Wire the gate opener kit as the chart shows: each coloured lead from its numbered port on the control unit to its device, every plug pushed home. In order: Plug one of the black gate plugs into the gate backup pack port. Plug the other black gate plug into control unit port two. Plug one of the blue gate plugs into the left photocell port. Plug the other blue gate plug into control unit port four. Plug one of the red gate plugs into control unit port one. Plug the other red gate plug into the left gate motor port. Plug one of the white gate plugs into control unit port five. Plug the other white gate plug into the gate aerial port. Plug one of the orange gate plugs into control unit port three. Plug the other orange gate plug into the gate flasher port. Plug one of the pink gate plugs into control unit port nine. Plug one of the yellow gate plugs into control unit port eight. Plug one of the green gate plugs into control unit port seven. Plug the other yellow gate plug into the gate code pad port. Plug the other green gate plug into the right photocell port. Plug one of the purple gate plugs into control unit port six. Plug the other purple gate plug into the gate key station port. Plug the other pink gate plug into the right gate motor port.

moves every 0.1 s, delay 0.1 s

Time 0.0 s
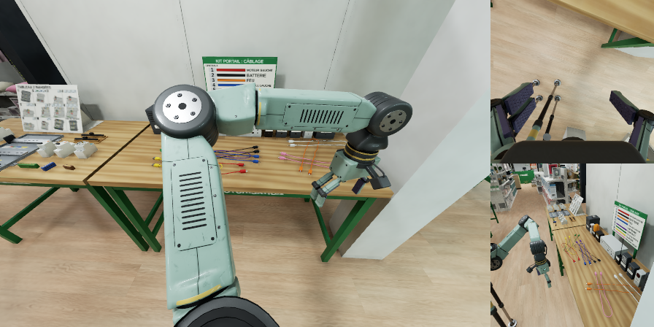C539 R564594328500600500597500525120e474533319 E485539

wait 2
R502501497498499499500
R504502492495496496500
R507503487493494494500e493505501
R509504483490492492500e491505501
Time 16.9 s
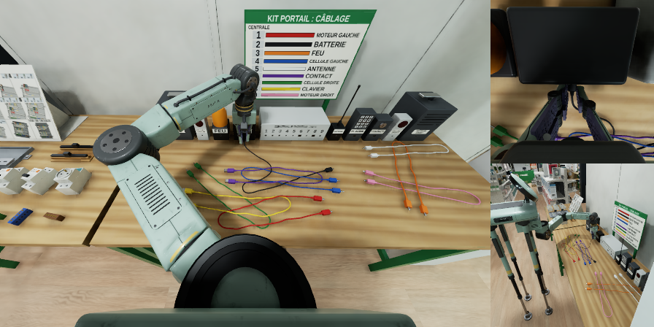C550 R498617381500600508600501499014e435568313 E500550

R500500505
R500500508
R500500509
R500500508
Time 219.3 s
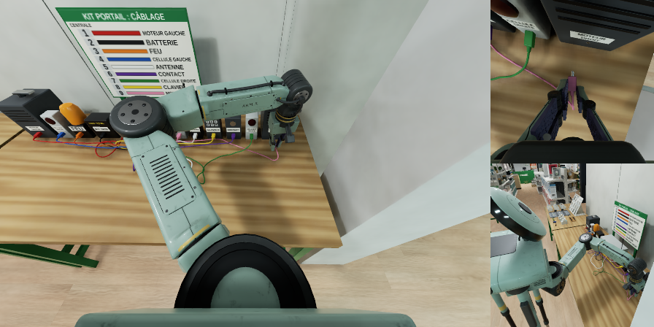C550 R532614371498598520600501504014e450558322 E500550

R501508514501507499500
R499505509
R499502504
hold
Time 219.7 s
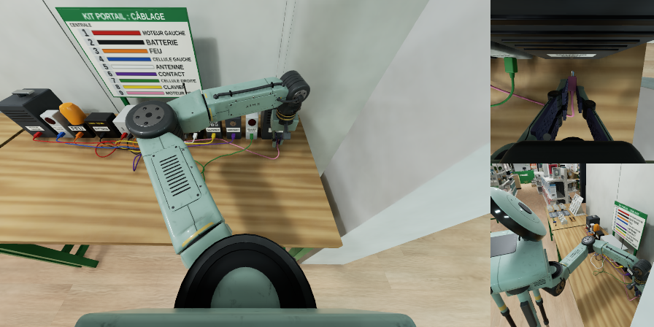C550 R532616375500598521600500498014e451560323 E500550

hold
R500500500
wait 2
R500500505
R499500510
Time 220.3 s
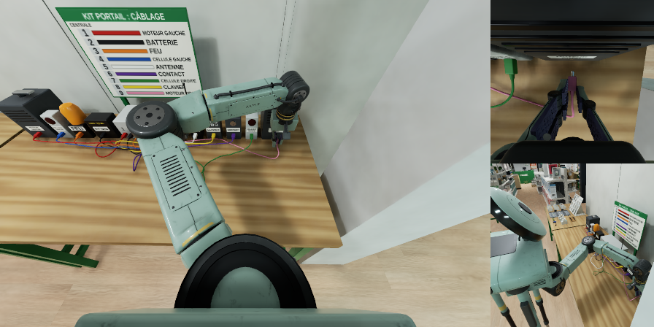C550 R532616375500598521600500498014e451560323 E500550

R499500510
R500500509
R500500508
R500500507e504498502
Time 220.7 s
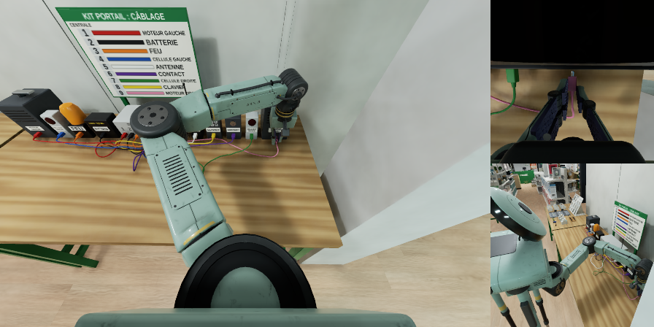C550 R532616380500598521600500498014e452561324 E500550

R500500508e503497501
R500500510
R500501511
R500501510
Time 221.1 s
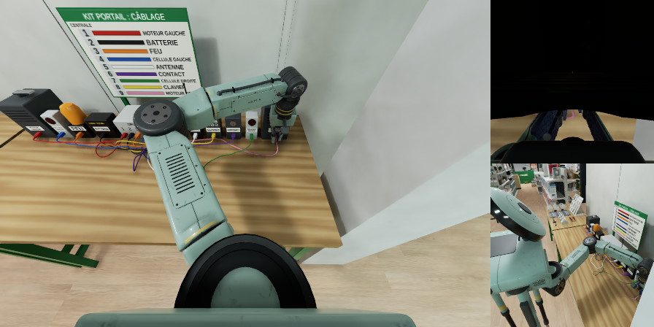C550 R532616382500598519600500498014e454561325 E500550

hold
R500501505
R500501503
R500501501
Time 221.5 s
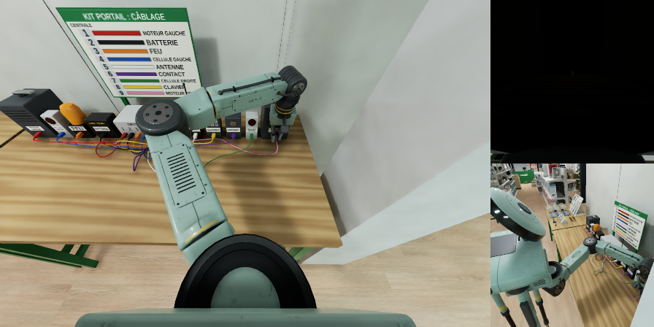C550 R532616382500598520600500498014e454561325 E500550

R500500500
R500500499
hold
R500500499
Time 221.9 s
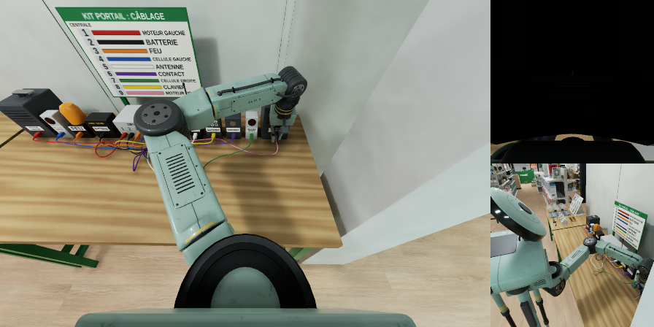C550 R532616382500598521600500498014e453560325 E500550

hold
hold
R500500499499500500510
R500500499499500500505
R500500499500500500500
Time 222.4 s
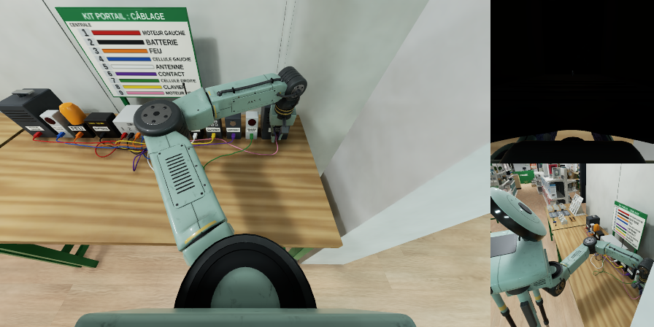C550 R532616382500598520600500498019e453561325 E500550

hold
R500494500
R500484499499500500500
R500473495498500500500
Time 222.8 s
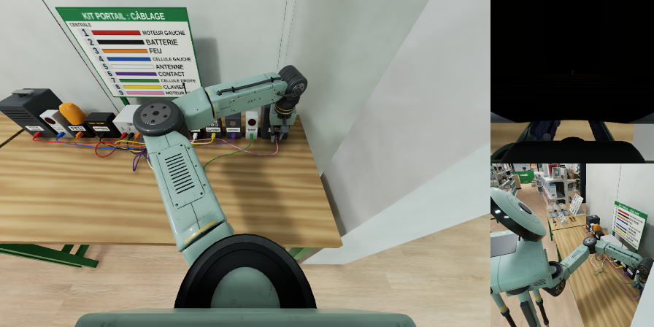C550 R532613382500598520600500498019e453559324 E500550

R500466490497500500500e503482497
R500468481496500500540e499481494
R500478471496500500540e494486492
R499489463496500500540e490493491
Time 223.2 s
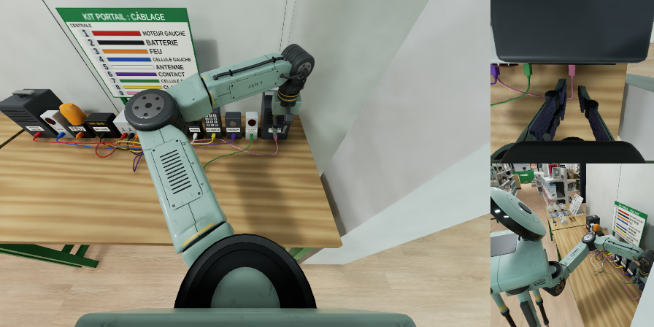C550 R532601374501599516600500498026e453553322 E500550

R499493460496500500540e489494490
R499494458496500500536
R499492459497500501500
R499492464497500501500
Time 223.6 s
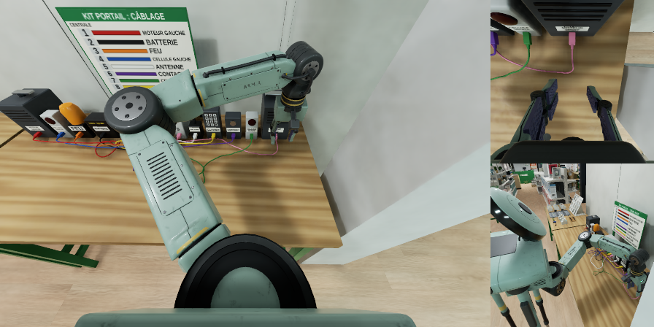C550 R532597354500599511600500498065e448550318 E500550

R500493472497500500500
R500495481
R500497489e499495497
R500499494
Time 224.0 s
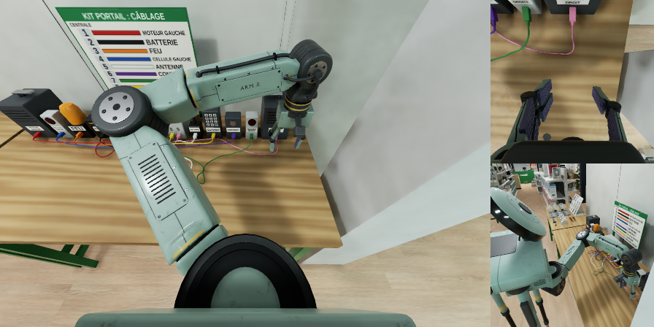C550 R531595347500600509600500498070e446549316 E500550

hold
hold
hold
hold
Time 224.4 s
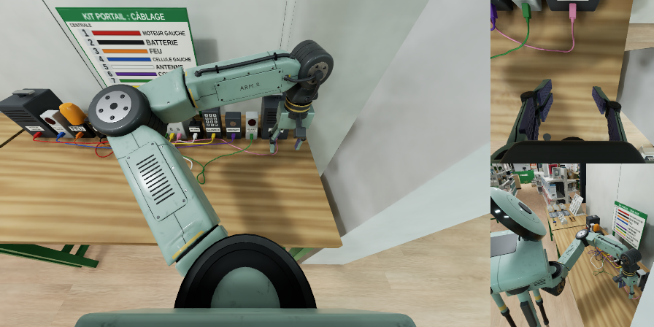C550 R531595347500600509600500498070e446548315 E500550

hold
hold
hold
hold
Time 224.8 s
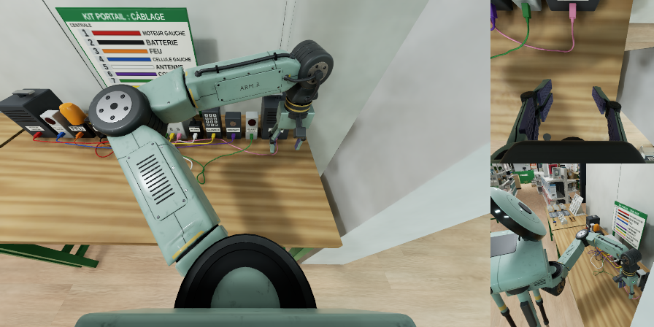C550 R531595347500600509600500498070e446548315 E500550

hold
hold
hold
hold
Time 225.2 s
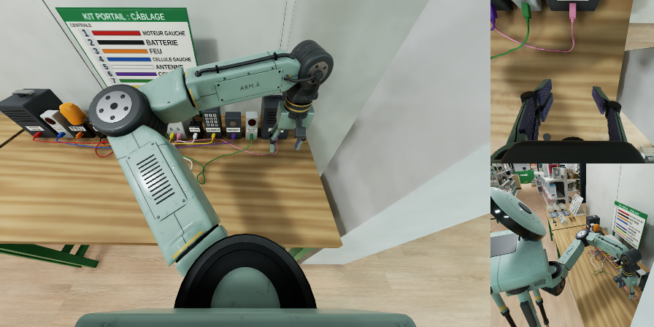C550 R531595347500600509600500498070e446548315 E500550

done
